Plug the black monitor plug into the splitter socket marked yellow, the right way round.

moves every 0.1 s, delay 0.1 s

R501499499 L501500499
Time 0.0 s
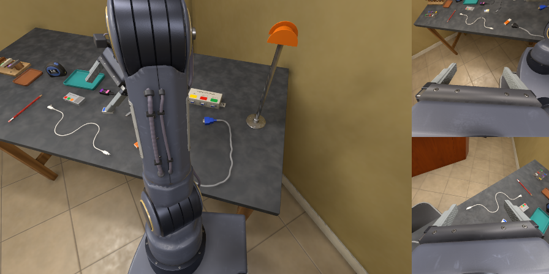C555 R421605358430562465440475576110e483534312 L406589234483568571597525500110e479536148

R501500499
R500502499499501500500
R500505499498502500500
R500509498497503500500
R501513498496504499500
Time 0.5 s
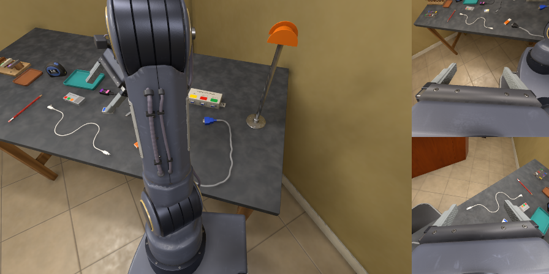C555 R421606358429561465441476578110e483534313 L406589234483568571597525500110e479536148

R501517497495505499500
R501520496493506498500
R501523495493508498500e490503506
R501526494492509497500e487503505
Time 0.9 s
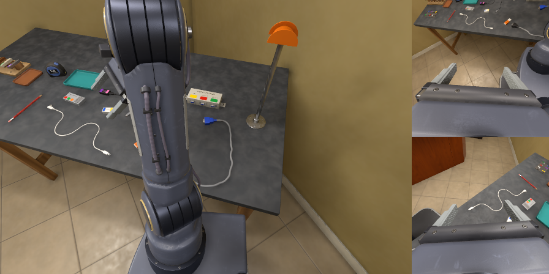C555 R421614357428560466447484584110e480535315 L406589234483568571597525500110e479536148

R501528492492510496500e486503505
R504531492492511494500e485503505
R506530491493511494500e484502503
R508531490493512493500e482502501
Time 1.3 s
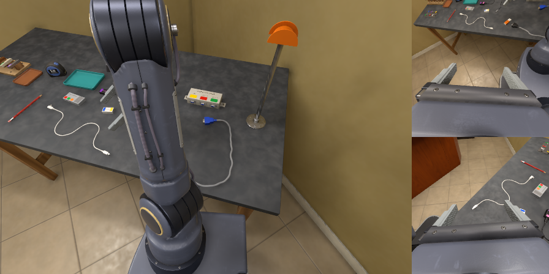C555 R421624355427560469458495591110e476536317 L406589234483568571597525500110e479536148

R510530490494513492500e482502499
R512528490495514491500e481501496
R514526490496514491500e480501494
R516523491497515490500e480500491
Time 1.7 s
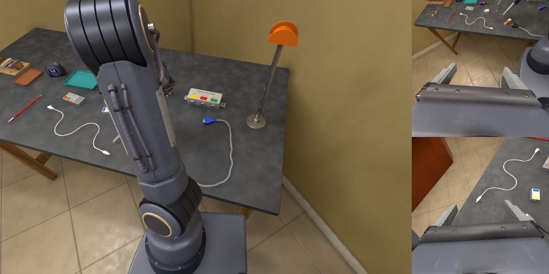C555 R426638350429567478478509597110e466537316 L406589234483568571597525500110e479536148

R518520491498515490500e481500489
R520517492500515490500e482499486
R520514494501514491500e483500484
R520510495502514492500e485499483
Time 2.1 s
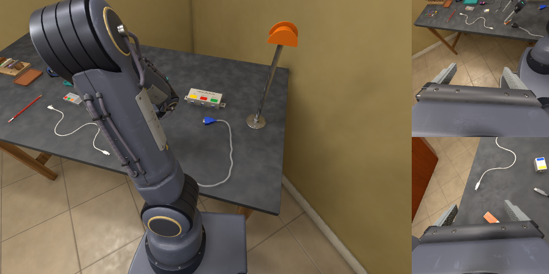C555 R433647347435576491501512599110e458537310 L406589234483568571597525500110e479536148

R520507495502513492500e486499482
R519504495503513493500e488498482
R518502496503512494500e490498482
R516500497503511495500e492498483
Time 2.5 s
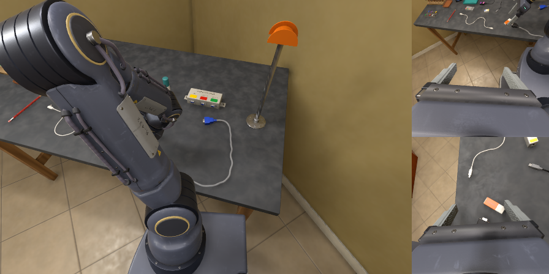C555 R440649346442582504519509598110e454536305 L406589234483568571597525500110e479536148

R514500498503510496500e493499484
R512499498503508497500e495499486
R510498498503507498500e497499488
R508498498502505499500e498499491
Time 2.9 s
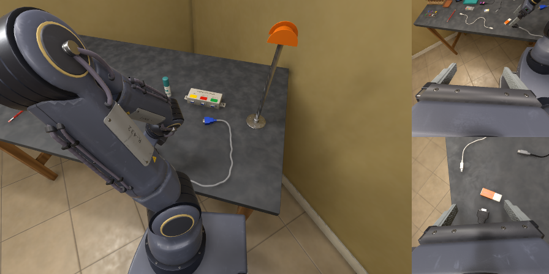C555 R446649345449584515533503594110e452535298 L406589234483568571597525500110e479536148

R506499499501503499500e499500494
R503500499501502499500e499500497
Re499499499
hold
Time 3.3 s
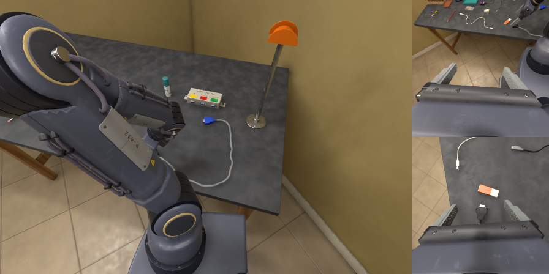C555 R448649344451585521539500592110e451535296 L406589234483568571597525500110e479536148

R501499500
hold
R501502500499501500460
R502510501498507498460
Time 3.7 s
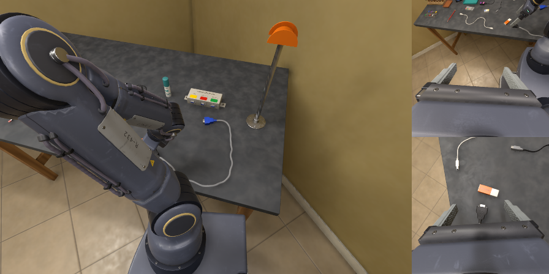C555 R448649344451585521539500592110e451535296 L406589234483568571597525500110e479536148

R503518501498512496460 L501499500
R504522500498514495500
R505520499498513495460
R504515499498510496460
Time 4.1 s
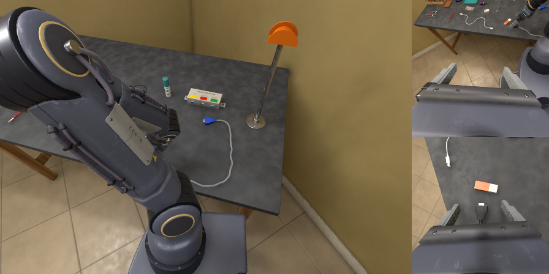C555 R449657344460588525553500585083e453535301 L406589234483568571597525500110e479536148

R503509499498506498460
R502504499499502499460
R501501500500500500460
R500499500500500500462
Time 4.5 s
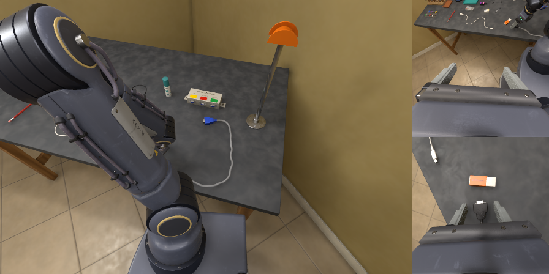C555 R450660344464590526559500581054e452536303 L406589234483568571597525500110e479536148

R500499500500500500460
hold
hold
hold
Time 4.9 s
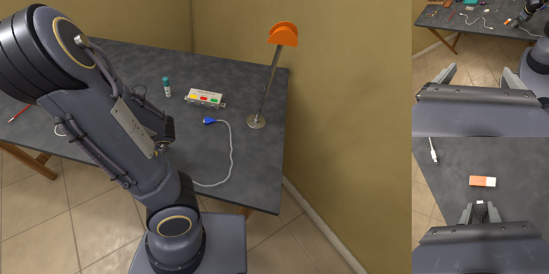C555 R450660344464590526559500581033e452536303 L406589234483568571597525500110e479536148

R502493501500504500500
R503488503500509500500
R506486509500513500500
R511487516500517500500
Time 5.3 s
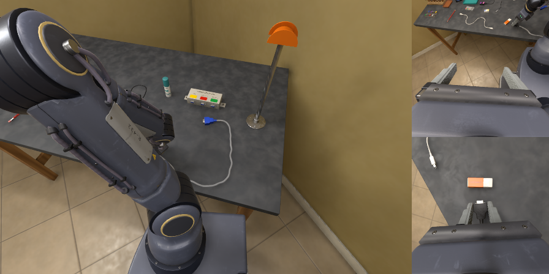C555 R451657345467590529565500576033e451536298 L406589234483568571597525500110e479536148

R515491522500519500500
R517494525500519500500
R518498527500519500500
R519499528500519500500e506501515
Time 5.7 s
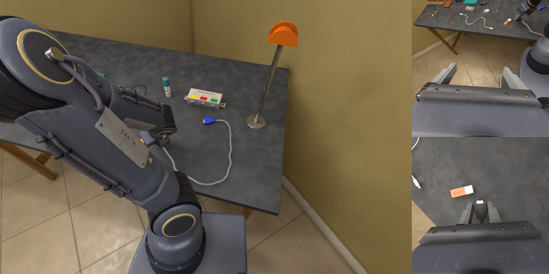C555 R457654355475590536583501556033e449536295 L406589234483568571597525500110e479536148

R521500530500520500500
R521501530500519500500
R521502531501519499500
R521502530500520499500
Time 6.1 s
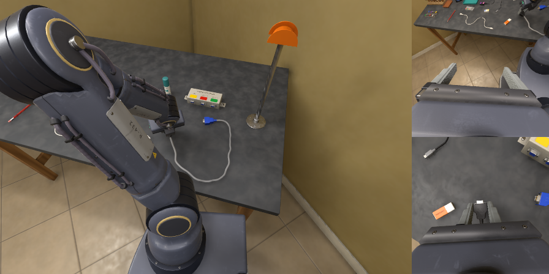C555 R465654367486590541595501531033e451537303 L406589234483568571597525500110e479536148

R521501530500520500500
R520501529500519500500
R520502529500518500500
R520502528500518500500
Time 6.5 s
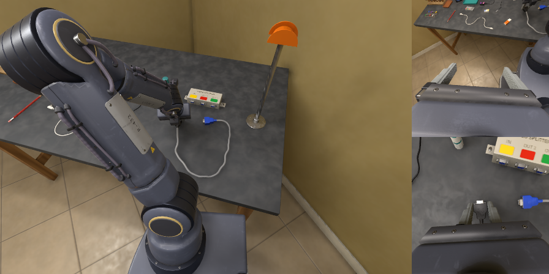C555 R474655381500590544600500501033e446543314 L406589234483568571597525500110e479536148

R519502528500518500500
R517502527500516500500
R515503524500514500500
R511503519501510500500
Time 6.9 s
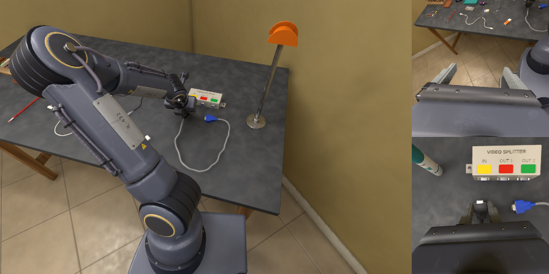C555 R481656391509590542598500480033e438551320 L406589234483568571597525500110e479536148

R506501513501505500500
R503499508
R502499505
R502499503
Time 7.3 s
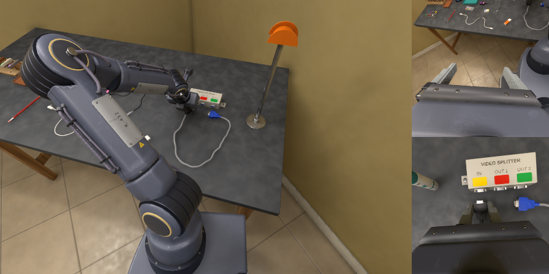C555 R483657397512590542596500473033e435557325 L406589234483568571597525500110e479536148

R502499503
hold
hold
R501499500
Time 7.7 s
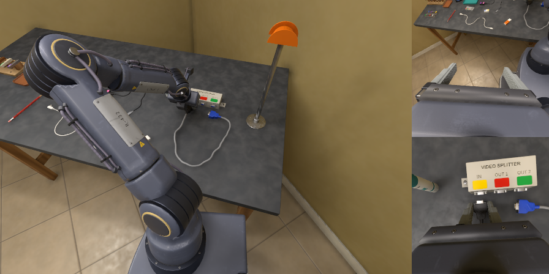C555 R483657398512590542596500473033e435557326 L406589234483568571597525500110e479536148

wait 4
R501498498
hold
hold
hold
R504499502
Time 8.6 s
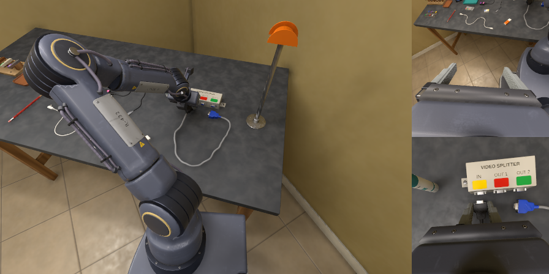C555 R484657398512590542596500473033e435557326 L406589234483568571597525500110e479536148

R506498505
R505499505
R502499504
R501499504
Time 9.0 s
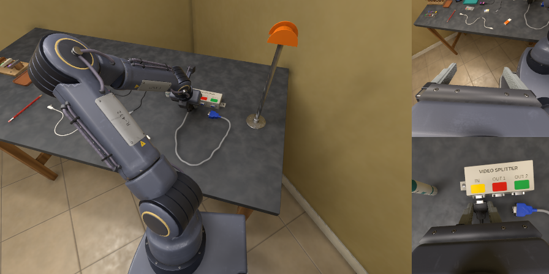C555 R485657399512590542596500473033e436558327 L406589234483568571597525500110e479536148

R502499504
R502499504
R503498505501500499500
R504498507
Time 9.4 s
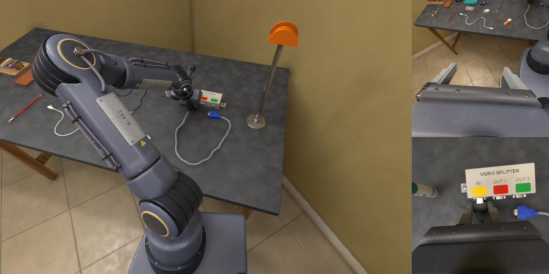C555 R485657401511590542596500474033e436559329 L406589234483568571597525500110e479536148

R504498509
R505498511
R505498511
hold
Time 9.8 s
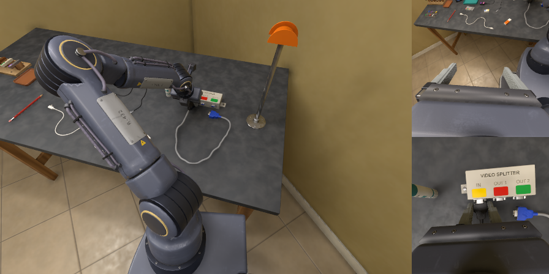C555 R486657402511591541597500474033e436560331 L406589234483568571597525500110e479536148

R504498507
R503498504
R502498501e498500498
R502498498 L501499500
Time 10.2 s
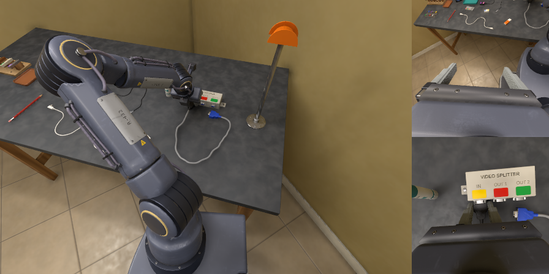C555 R486657402511590542597500474033e436560330 L406589234483568571597525500110e479536148

R501498496
hold
hold
R501498496500500500524 L501500498
hold
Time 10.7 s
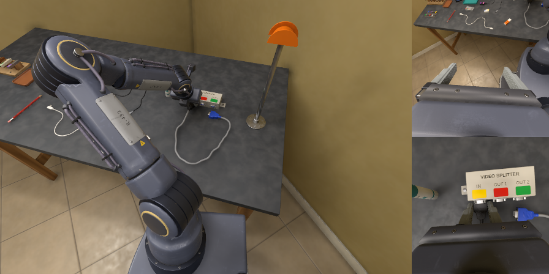C555 R485657402512590543596500474033e436560329 L406589234483568571597525500110e479536147

hold
hold
hold
hold
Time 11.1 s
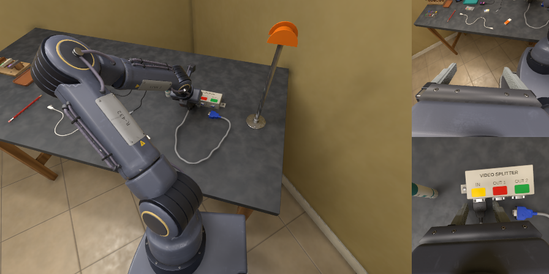C555 R485657401512589543596500474057e436559329 L406589234482568571597525500110e479536148

R501498499
R500490496 L501499499
R499480492
R497468488
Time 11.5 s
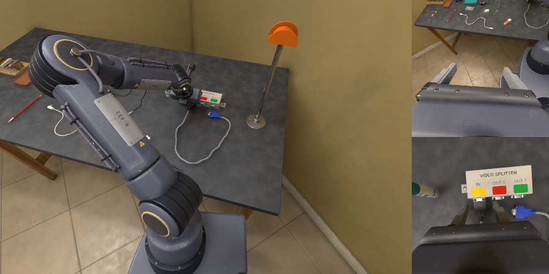C555 R485654400512590543596500474057e436558327 L406589234483568571597525500110e479536148

R497460485
R496457485
R497459485
R498467488
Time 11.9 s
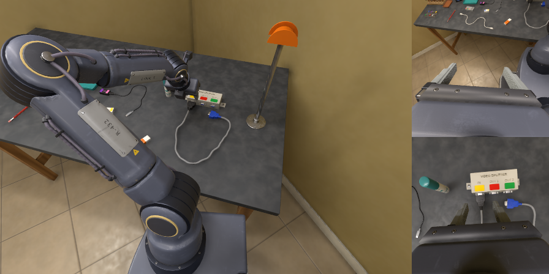C555 R483639395512589543596500474057e434552316 L406589234483568571597525500110e479536148

R499476491
R500488496
hold
hold
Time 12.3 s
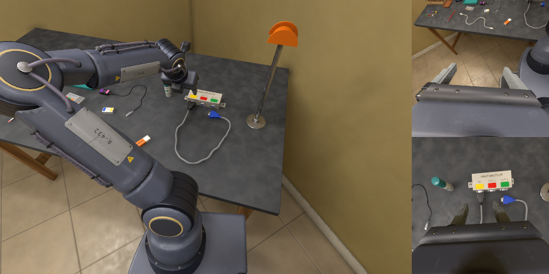C555 R483630392512590543596500474057e431551309 L406589234483568571597525500110e479536148

hold
R500499499
hold
hold
hold
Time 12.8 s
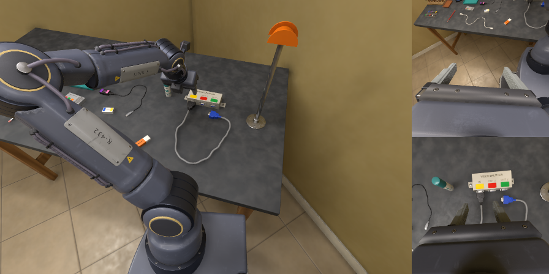C555 R483630392512590543596500474057e431551309 L406589234483568571597525500110e479536148

hold
hold
hold
hold
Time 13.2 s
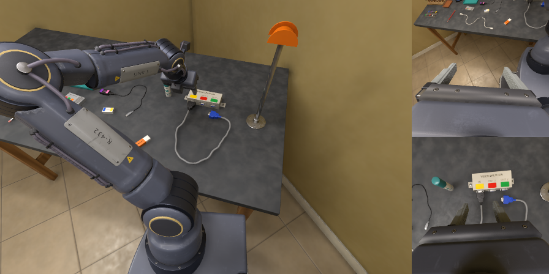C555 R483630392512590543596500474057e431551309 L406589234483568571597525500110e479536148

hold
hold
hold
hold
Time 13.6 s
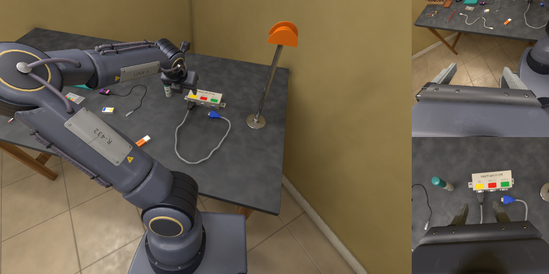C555 R483630392512590543596500474057e431551309 L406589234483568571597525500110e479536148

done
